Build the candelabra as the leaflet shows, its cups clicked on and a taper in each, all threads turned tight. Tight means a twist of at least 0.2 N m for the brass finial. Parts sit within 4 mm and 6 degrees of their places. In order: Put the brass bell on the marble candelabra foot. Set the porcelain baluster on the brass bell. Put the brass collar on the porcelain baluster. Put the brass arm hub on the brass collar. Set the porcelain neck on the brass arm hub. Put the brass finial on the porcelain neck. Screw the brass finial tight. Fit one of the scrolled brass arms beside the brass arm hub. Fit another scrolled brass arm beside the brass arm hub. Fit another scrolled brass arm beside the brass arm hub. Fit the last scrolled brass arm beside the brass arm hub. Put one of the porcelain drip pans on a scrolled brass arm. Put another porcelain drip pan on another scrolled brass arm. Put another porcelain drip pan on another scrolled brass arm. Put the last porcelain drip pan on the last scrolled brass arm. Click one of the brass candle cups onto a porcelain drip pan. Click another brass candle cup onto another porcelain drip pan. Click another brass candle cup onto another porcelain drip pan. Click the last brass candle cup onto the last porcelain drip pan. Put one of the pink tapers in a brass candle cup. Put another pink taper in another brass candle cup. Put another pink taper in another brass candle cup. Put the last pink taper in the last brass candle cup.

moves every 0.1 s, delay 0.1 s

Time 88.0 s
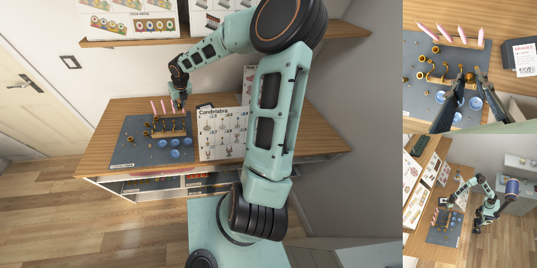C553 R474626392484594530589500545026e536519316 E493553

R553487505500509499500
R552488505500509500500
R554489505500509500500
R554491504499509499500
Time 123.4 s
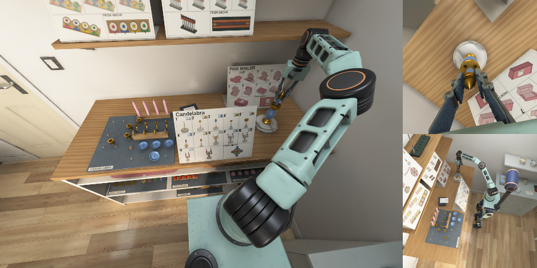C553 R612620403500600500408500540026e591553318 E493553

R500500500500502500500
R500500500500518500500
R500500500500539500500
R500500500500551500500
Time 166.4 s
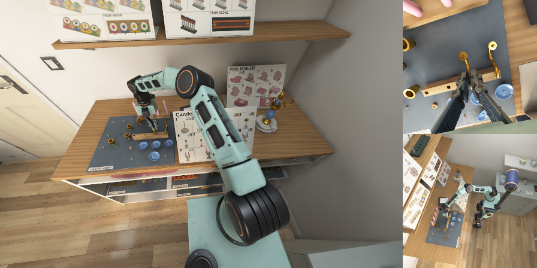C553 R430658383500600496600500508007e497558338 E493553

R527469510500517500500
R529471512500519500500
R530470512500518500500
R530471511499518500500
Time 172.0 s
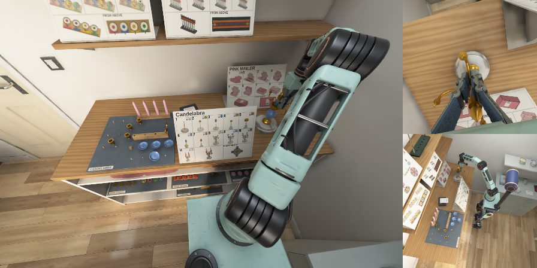C553 R613626391500600500401499490007e571533318 E493553

hold
R499505500
R499509500
R500508500
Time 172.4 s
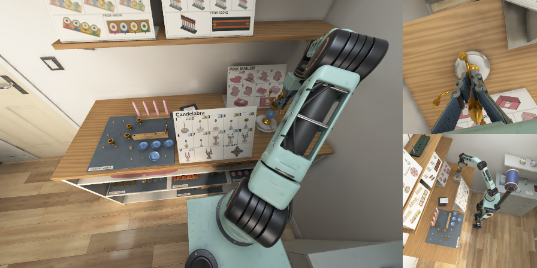C553 R613628391500600500401500490007e571533319 E493553

R500504500500500500519
hold
hold
hold
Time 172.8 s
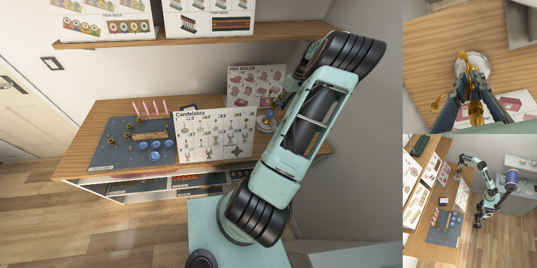C553 R613629391500600500401500490024e572534319 E493553

hold
hold
R500486500500499500506
R500470500500498500500
R500455500500494500500
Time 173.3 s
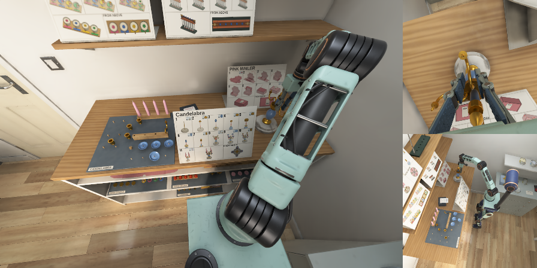C553 R613627391500600500401500489028e571533318 E493553

R499449500500490500500e500492492
R497446500500486500500
R495445499500483501500
R490448499500482501500
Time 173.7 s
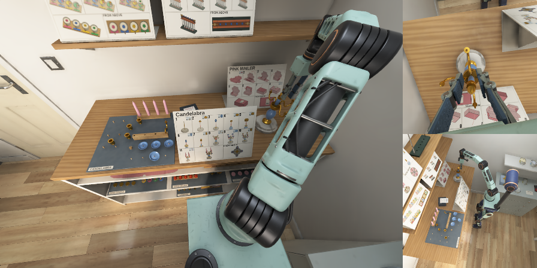C553 R613605392500600500403500475032e570529315 E493553

R486452499499482500500
R480456499499482500500
R475461499500481501500
R471467499500481501500
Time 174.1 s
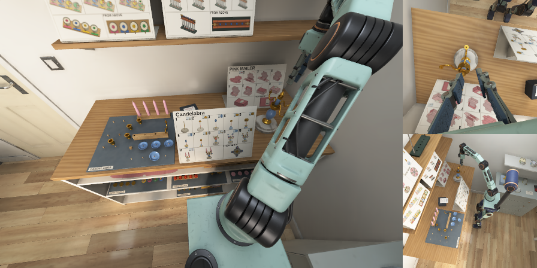C553 R607583391500600500414500449032e567526314 E493553

R467471499500482500500
R461475499500481500500
R457480498500481501500
R454486498500482501500
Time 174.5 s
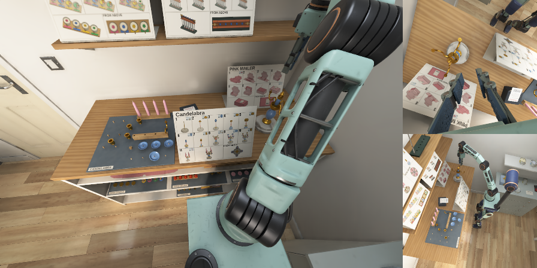C553 R592570391499600501433500426032e560521311 E493553

R449490498500482501500
R445494497499482501500e484487488
R444498497499482501500e485488488
R445501497500483500500e483490489
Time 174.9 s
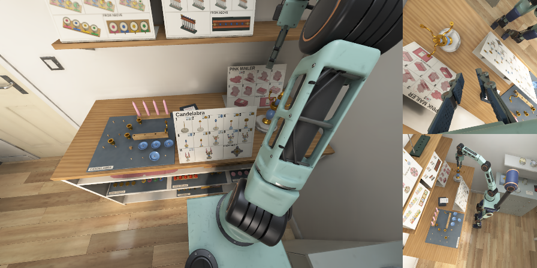C553 R570565390498600500455499411032e552515306 E493553

R445503498500485501500e483492491
R445503498500485501500e485494495
R444503498500484501500
R445503497500484501500
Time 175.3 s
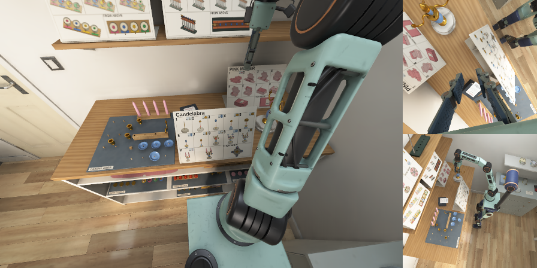C553 R545567389498600500479500402032e545511302 E493553

R445503497500484501500
R445503497500485501500
R446503498500485501500
R445504498500484501500
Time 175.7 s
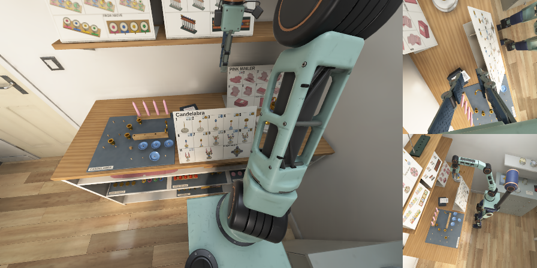C553 R521568388498600499503499400032e538510303 E493553

R445504497500484501500
R444504497500484501500e486508513
R445503497500484501500e485510515
R445505498500484501500e482511516
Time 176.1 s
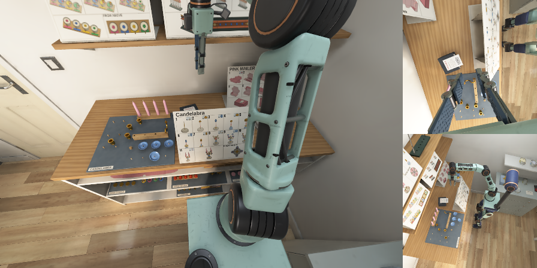C553 R497569387498600499528499404032e531512307 E493553

R444508497500483501500
R446512497500482501500
R450516498500482501500
R454520498500482501500
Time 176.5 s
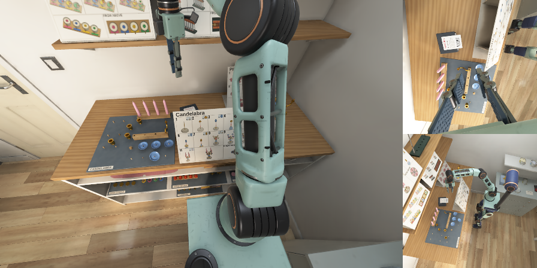C553 R472573385498600497552499414032e522518315 E493553

R458523498501481501500
R463527498501481501500
R468531498500482501500
R473536499500482501500
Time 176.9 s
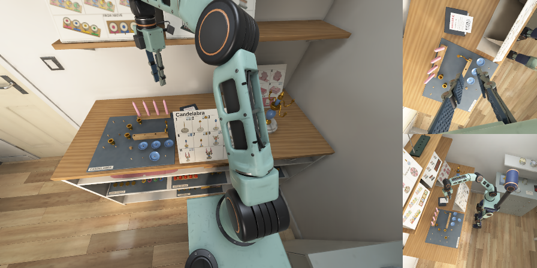C553 R454583385498600497574499433032e512525321 E493553

R477539499500481501500e493515512
R483543499500481501500e497515512
R488546500500482501500e499513511
R492551499500482501500e501513511
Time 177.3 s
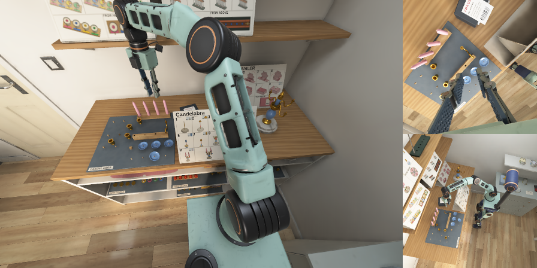C553 R443600384498600496590500456032e508532326 E493553

R496553500501482501500e502513512
R501555500501482500500e504515513
R504554500500484500500
R506555500500484501500
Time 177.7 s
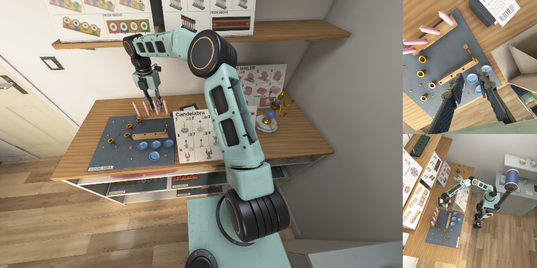C553 R441623384499600496599500483032e508538331 E493553

R506553501500485501500
R506543500500488500500
R504531500500491500500
R502516500500495500500
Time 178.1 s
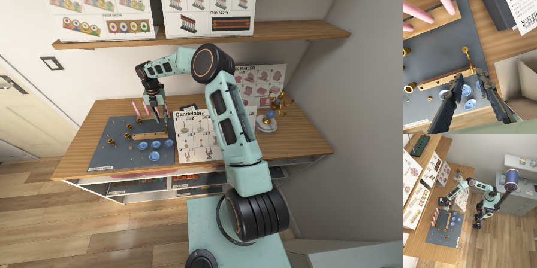C553 R444646384500600495600500505032e509546337 E493553

R501505500
hold
hold
R501512500501500500500
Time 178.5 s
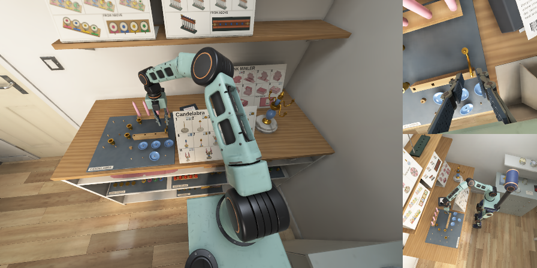C553 R444650384500600495600500510032e509548338 E493553

R501523501
R500526501501500500500e500512506
R500523501
R501520499
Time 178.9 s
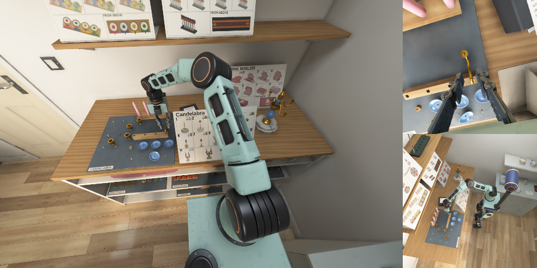C553 R445660384501600496600500510032e508552339 E493553

R500515499
R500508500
hold
R500500500
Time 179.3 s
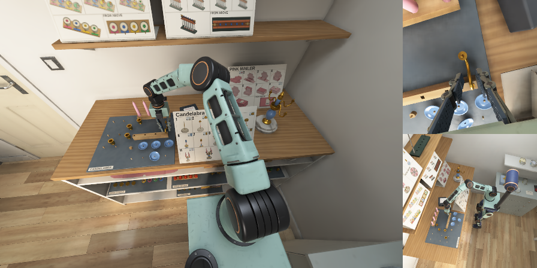C553 R445665384501600496600500510032e508555341 E493553

R500500500500500500468
hold
hold
hold
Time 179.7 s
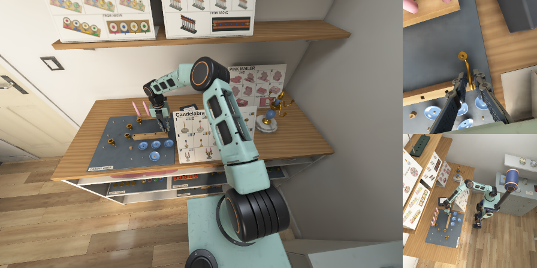C553 R445665384501600496600500510012e508555341 E493553

hold
hold
hold
hold
R500491500
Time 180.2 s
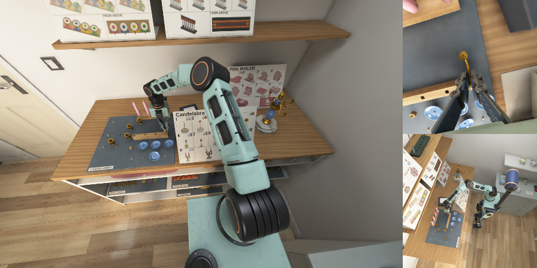C553 R445665384500600496600500510007e508555341 E493553

R500481500
R504469503501498500500
R510462508500495500500
R517457516500491500500
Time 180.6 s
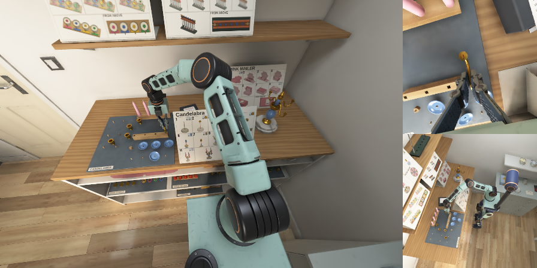C553 R446658385501600497599500511007e509551339 E493553

R524458521500487500500e520489499
R530460522500485500500e523491499
R535463521500485500500e523490498
R539466519500485500500e524489497
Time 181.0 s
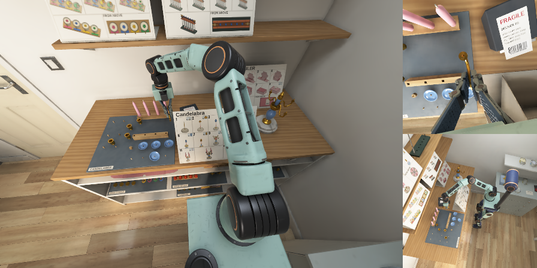C553 R455639393500600497596500529007e517544338 E493553

R543471517500484499500e526489496
R548477514500484499500e530490495
R550483512500484500500
R553488509500484500500
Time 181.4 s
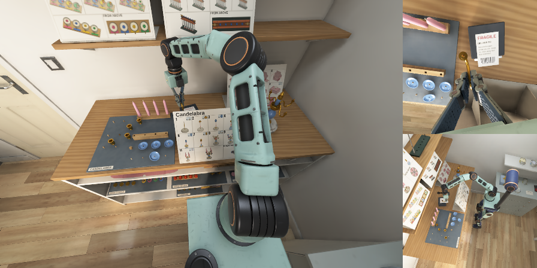C553 R474626400501600498586500551007e530540336 E493553

R555492506501485500500
R555496503501486500500
R556498502500486499500e535496490
R555499502499486499500
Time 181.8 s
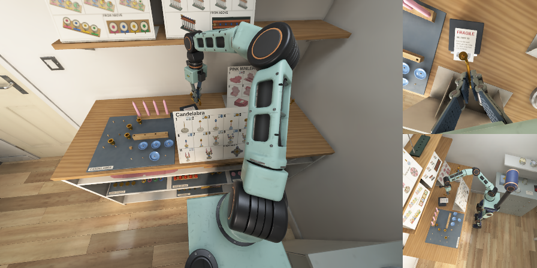C553 R498622403501600499572500570007e545535331 E493553

R555500502499486500500
R554499501500486500500
R555499500501486500500
R556500500500486500500e530502487
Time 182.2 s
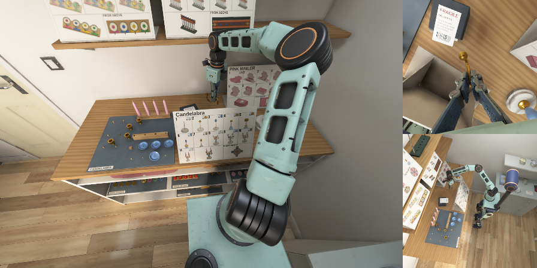C553 R523622403501600499555500584007e559534326 E493553

R556499500500486499500e530506489
R556500499500486499500e528506488
R555500498500486500500
R555500498500486500500
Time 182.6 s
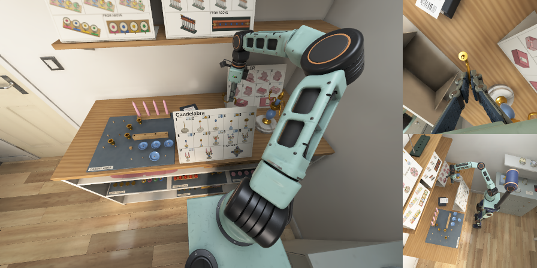C553 R547622403501600500536500593007e572536320 E493553

R555500498500486500500
R556500498500486500500
R556500498500485500500
R555500498500485499500e520515494
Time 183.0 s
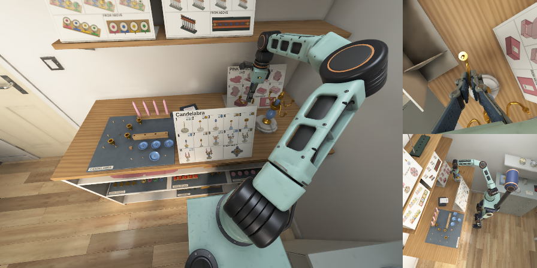C553 R572622402500600500515500599007e582539316 E493553

R553500498500486499500
R544501498500489500500
R532501499500492500500
R517500499500496499500
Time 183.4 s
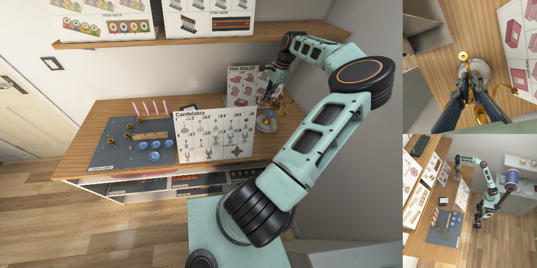C553 R594622401499600500494500600007e589546314 E493553

hold
hold
hold
R504504502500499500500
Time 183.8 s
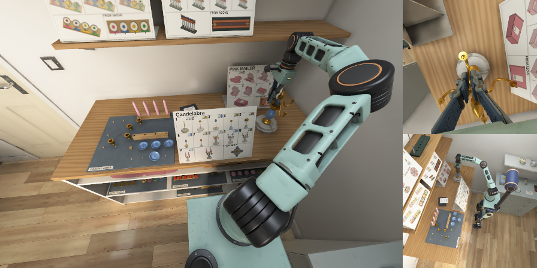C553 R599622401500600500490500600007e590546314 E493553

R508507502
R507509502501499500500
R503508500
R500505500
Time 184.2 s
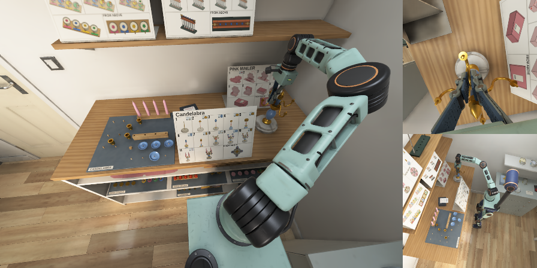C553 R601625401500600500489500599007e591548314 E493553

hold
hold
hold
R500504500
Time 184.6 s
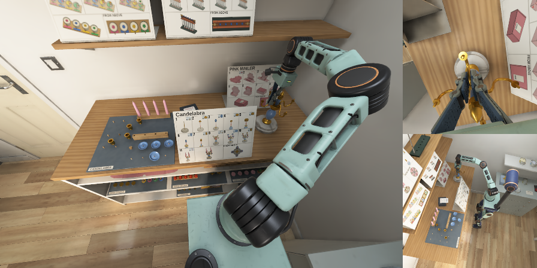C553 R601626402500600501489499599007e591549314 E493553

R500509500
R500508500
R500504500500500500519
hold
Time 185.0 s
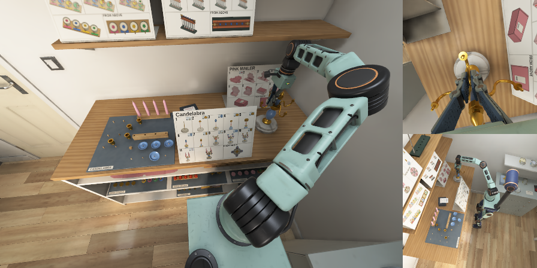C553 R601629401500600501489499599007e591549314 E493553

hold
hold
R500500500
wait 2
R499486499500501501540
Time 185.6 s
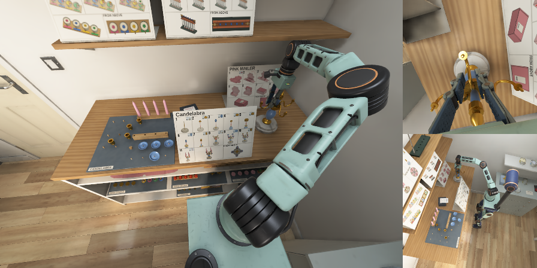C553 R601629402500600501489499599026e592549314 E493553

R497471498500502501540
R489461492500506501540e495482492
R479458486500511501540e494475486
R471460482499514502531
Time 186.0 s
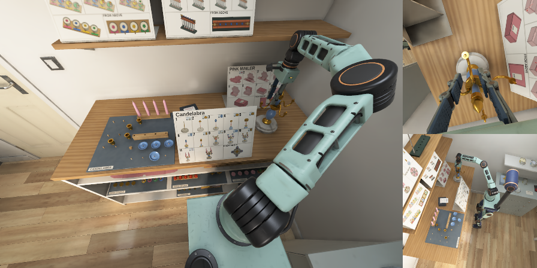C553 R598619400499600501493499600045e590545312 E493553

R464465480499516502500
R459471480500518503500
R455477481500518503500
R452484483500518503500
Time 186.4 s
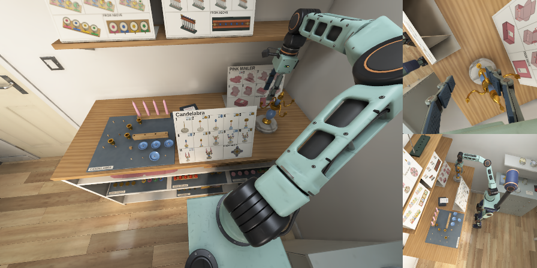C553 R584603392497600502517499598076e585530303 E493553

R448490484500518503500e482477484
R448495484500518503500e482480486
R448498485500517502500e479480488
R446500486500517502500e476481490
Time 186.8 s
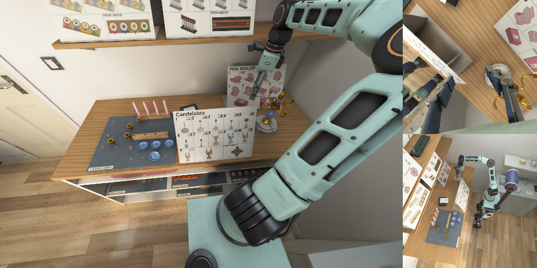C553 R562598384495600504544499590076e576519295 E493553

R445500486501517503500e475482490
R447500486501517503500e474484490
R447500486501517502500e472485491
R447500486501516502500
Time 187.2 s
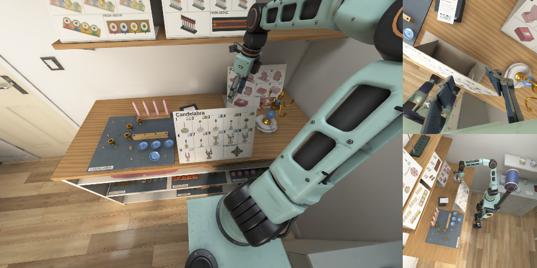C553 R538598378494600507566499575076e564511290 E493553

R447500486501516502500
R448500486501517502500
R447500486501517502500
R448499486501516502500
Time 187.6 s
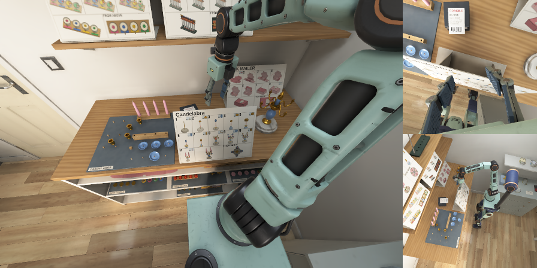C553 R515599372494599510583499555076e551505287 E493553

R446499486501517502500e479496499
R447500486502517502500e482498503
R447501486502517501500
R448502486501517501500
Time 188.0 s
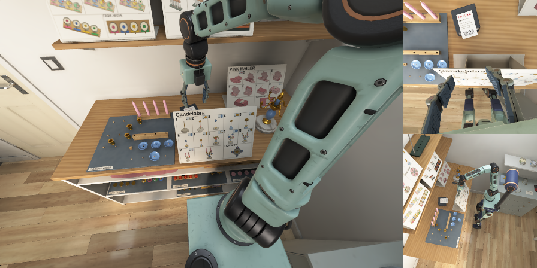C553 R492599366496599514595499532076e541503286 E493553

R449504487502518501500
R452508488502518501500
R456510488502518502500
R459514489503519501500
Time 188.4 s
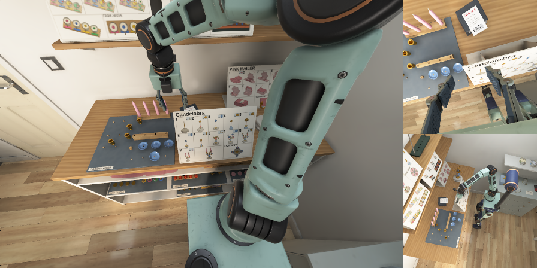C553 R470600360500599517600499506076e532505293 E493553

R464517491503518501500e478511521
R468522493503518501500
R473526495503518500500
R476531495503518500500
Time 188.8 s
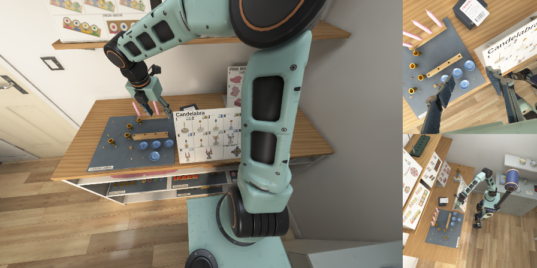C553 R453608357505598521597499478076e522510302 E493553

R481534497503518500500
R488538498503518500500
R493543500503517499500
R498548501503517499500e475522517
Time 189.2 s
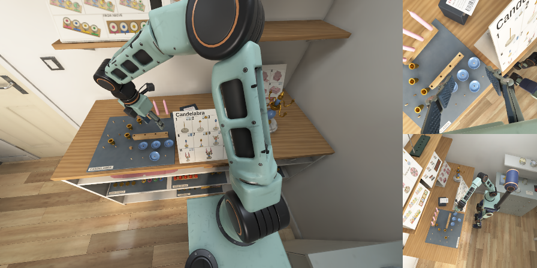C553 R445623355513597522587499451076e509517309 E493553

R502551503504517499500e477524517
R508552505503516498500e478525516
R511550505503514498500e480524515
R510541505502512499500
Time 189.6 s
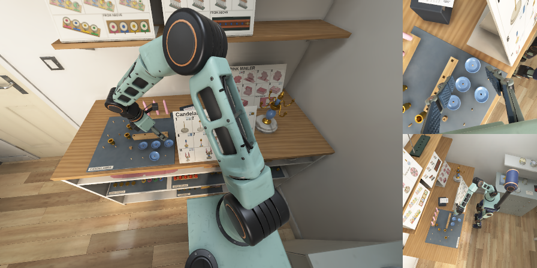C553 R446645356522595522572499430076e497527317 E493553

R509530503502508499500
R505515502501504500500
R501504500
hold
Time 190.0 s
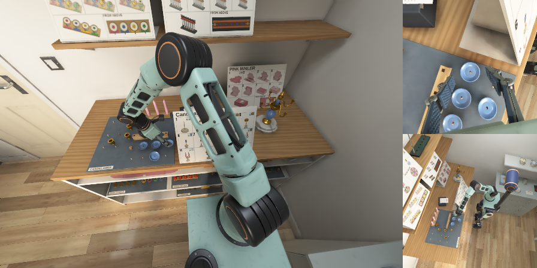C553 R450659358527594521562500421076e492535321 E493553

hold
R500500500
R501502500
R502509502
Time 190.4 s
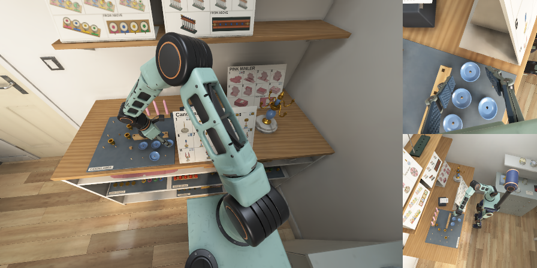C553 R449659358527594521562500421076e492535321 E493553

R504517504
R504520505
R504518504
R503515502
